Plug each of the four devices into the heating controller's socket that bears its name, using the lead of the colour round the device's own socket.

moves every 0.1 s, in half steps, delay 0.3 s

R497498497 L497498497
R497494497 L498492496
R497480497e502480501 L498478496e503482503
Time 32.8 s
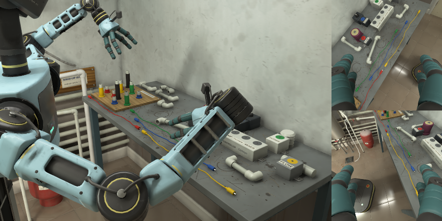C522 R517593457471557576595506532111t519434631i519566631m481566631r481434631e476591373 L456561580558580484460512409112t519566631i519434631m481434631r481566631e362559572

R500462497e502462501 L498462496e502462501
R500446497e502448501 L497448497e502450501
R498444496e502446501 L497444497e502446501
R497454497e499452502 L497452497e500450500
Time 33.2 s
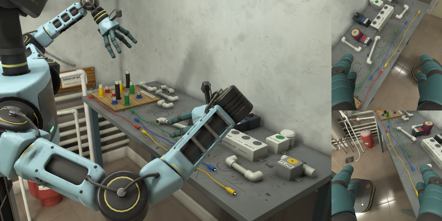C522 R517589457470557576595506532111t519434631i519566631m481566631r481434631e476588373 L456557580558580484460511409112t519566631i519434631m481434631r481566631e362557572

R497472497
hold
hold
hold
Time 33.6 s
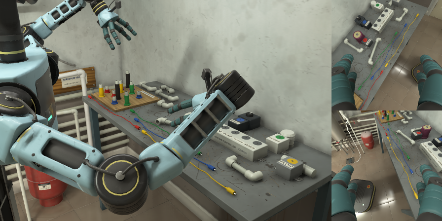C522 R517583457471557576595506532111t519434631i519566631m481566631r481434631e476580373 L456551580558580484460511409112t519566631i519434631m481434631r481566631e362549572

hold
B504504505
B512512515
B521522525
B528530534
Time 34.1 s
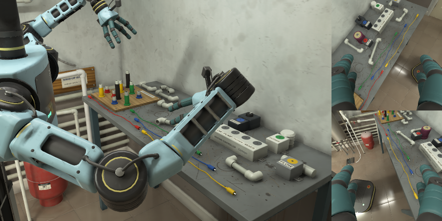C522 R517582459470557576594506533111t519434631i519566631m481566631r481434631e477580374 L455550581559580485461512409112t519566631i519434631m481434631r481566631e362548572

L505506515 B534536542
B539542549
B542546553
B544547555
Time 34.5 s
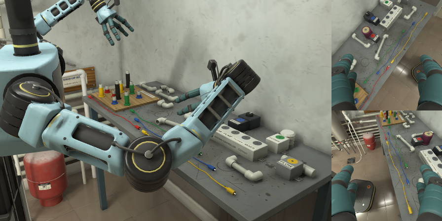C522 R525582484463557573591506541111t519434631i519566631m481566631r481434631e493580397 L452550600559580490469512406112t519566631i519434631m481434631r481566631e359548583

B543547555
B542546553
B539542549
B534537543
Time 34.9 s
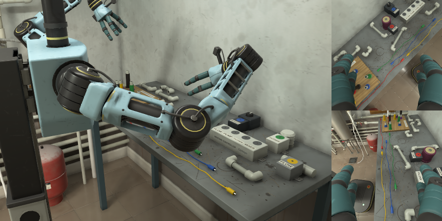C522 R533582530451557566583506556111t519434631i519566631m481566631r481434631e515580438 L441550633560580500485511402112t519566631i519434631m481434631r481566631e352548600

B528530536
B521522526
B513513516
hold
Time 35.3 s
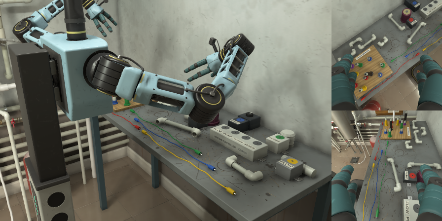C522 R532583568443558559575506566111t519434631i519566631m481566631r481434631e527580474 L428551658560580508498511401112t519566631i519434631m481434631r481566631e344548613

hold
hold
hold
hold
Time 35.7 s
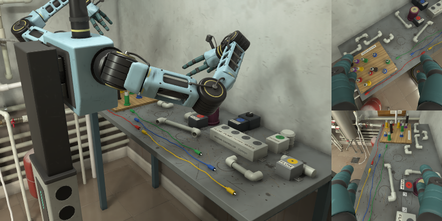C522 R532582575442557557573506568111t519434631i519566631m481566631r481434631e529580481 L425550662560580510501511401112t519566631i519434631m481434631r481566631e343548615

hold
hold
hold
hold
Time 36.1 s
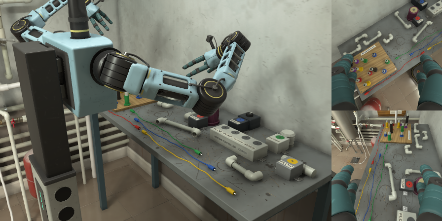C522 R532582575442558557573506568111t519434631i519566631m481566631r481434631e529580482 L425550662559580510501511401112t519566631i519434631m481434631r481566631e343548615

hold
hold
hold
R498506493 L504508498498502506500
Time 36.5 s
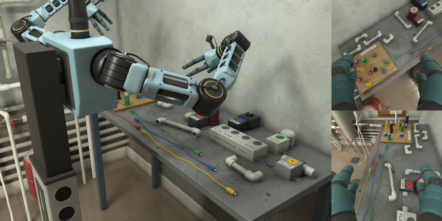C522 R532582575442557557573506568111t519434631i519566631m481566631r481434631e529580482 L425550662560580510501512401112t519566631i519434631m481434631r481566631e343548615

R498512487498500499500t500501500i500499500m500499500r500501500 L513516498495506512500t500499501i500502501m500502501r500498501
R497520482497500497500 L525528498492510519500t500499500i500501500m500501500r500499500
R498526477495500496500 L537538500488512527500t500499500
R496534473494500495500t500506502i500490503m500490503r500510503 L552550500487516534500t500493502i500511503m500511503r500489503
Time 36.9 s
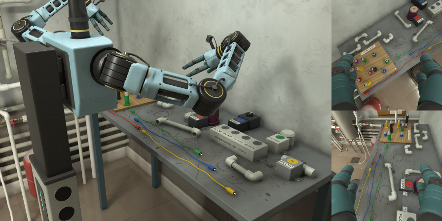C522 R531583575442558557573506568111t519434631i519566631m481566631r481434631e529580481 L426551662558581508500510401112t519566631i519434631m481434631r481566631e344548617

R495540469492502494500t500504500i500496500m500496500r500504500 L565564500486520538500t500496500i500504500m500504500r500496500
R494548464489502491500t500507502i500489503m500489503r500511503 L576578497488524539500t500496499i500503499m500503499r500497499
R492554459485502487500t500517503i500474503m500474503r500526503 L582592493488528539500t500493501i500511502m500511502r500489502
R491560455482502484500t500502499i500499498m500499498r500501498 L580604484490530536500t500498499i500502499m500502499r500498499
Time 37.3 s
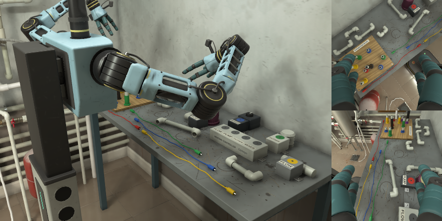C522 R531589570444562555574506567103t519439632i519559633m481559633r481441633e528582477 L435561662541591496488501401104t519561632i519441633m481441633r481559633e354549628

R489566451479502482500t500504498i500499497m500499497r500501497 L572614477494532532500t500491499i500508499m500508499r500492499
R487570450473502480500t500502497i500502496m500502496r500498496 L557624470498536527500t500492499i500506498m500506498r500494498
R487574447471504475500t500508499i500495498m500494498r500506498 L543630465501538524500t500489500i500509499m500509499r500491499
R487580447468504473500t500510499i500491499m500491499r500509499 L528634464503542524500t500488500i500510500m500510500r500490500
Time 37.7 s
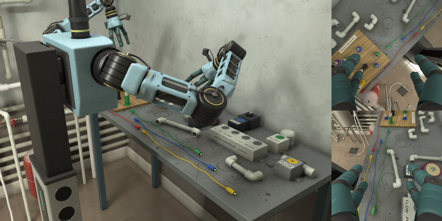C522 R530600564451572549575506566087t519447632i519551632m481551632r481449632e527584470 L447578660520597485472491404090t519553631i519447632m481447632r481553632e372558639

R487584447466504472500t500511500i500489500m500489500r500511500 L520636462505544522500t500489500i500511500m500511500r500489500
R487586450465504470500t500511500i500488500m500488500r500512500 L514636462507546516500t500489500i500511500m500511500r500489500
R489590451463504469500t500512500i500488500m500488500r500512500 L513636463508548512500t500488500i500511500m500511500r500489500
R489590454463506466500t500512500i500488500m500488500r500512500 L510636467512548505500t500488500i500511500m500511500r500489500
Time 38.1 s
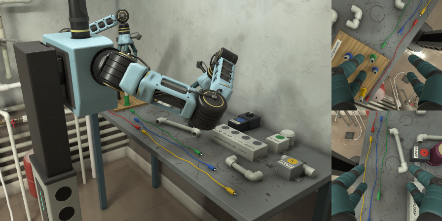C522 R528613555464586536578506563066t519459631i519541631m481541631r481459631e526584464 L452600655503599484452487413065t519540631i519458631m481458631r481542631e379565641

R488592456463506466500t500512500i500488500m500488500r500512500 L512636468513548500500t500488500i500512500m500512500r500488500
R488590461465506467500t500512500i500488500m500488500r500512500 L510632472515546495500i500512500m500512500r500488500
R489588467466504469500t500507499i500490498m500490498r500510498 L511626475515544492500t500494500i500511500m500511500r500489500
R492582475472504471500t500517494i500474491m500474491r500526491 L510612482513540490500t500496500i500506500m500506500r500494500
